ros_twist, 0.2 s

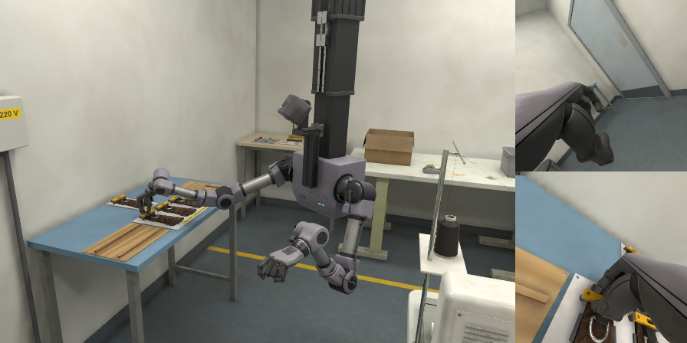R 641 -591 32, 1 1 -100, 41 -91 0, 10, tips 15 32 124, 21 56 126, 5 59 125, -12 43 56, -28 40 51. L 549 301 71, 47 0 -88, -88 0 -47, 23, tips 15 -20 108, 23 -72 109, 5 -44 74, -11 -40 66, -27 -37 60. Base. Camera 1239 1197 773, -56 -78 -28, -82 58 1

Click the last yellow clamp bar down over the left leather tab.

right_twist: {linear: {x: -0.001, y: 0.002, z: -0.027}, angular: {x: 0.00, y: 0.00, z: 0.00}}
right_gripper: {position: 0.000}
right_thumb: {thumb_x: 0.004, thumb_y: 0.015, thumb_z: -0.016}
right_index: {index_x: -0.005, index_y: -0.015, index_z: -0.009}
right_middle: {middle_x: 0.000, middle_y: -0.011, middle_z: -0.006}
right_ring: {ring_x: 0.000, ring_y: 0.000, ring_z: 0.000}
right_little: {little_x: 0.000, little_y: 0.000, little_z: 0.000}
left_twist: {linear: {x: 0.000, y: 0.000, z: 0.000}, angular: {x: 0.00, y: 0.00, z: 0.00}}
left_gripper: {position: 0.023}
left_thumb: {thumb_x: 0.000, thumb_y: 0.000, thumb_z: 0.000}
left_index: {index_x: 0.000, index_y: 0.000, index_z: 0.000}
left_middle: {middle_x: 0.000, middle_y: 0.000, middle_z: 0.000}
left_ring: {ring_x: 0.000, ring_y: 0.000, ring_z: 0.000}
left_little: {little_x: 0.000, little_y: 0.000, little_z: 0.000}
cmd_vel: {linear: {x: 0.000, y: 0.000}, angular: {z: 0.00}}
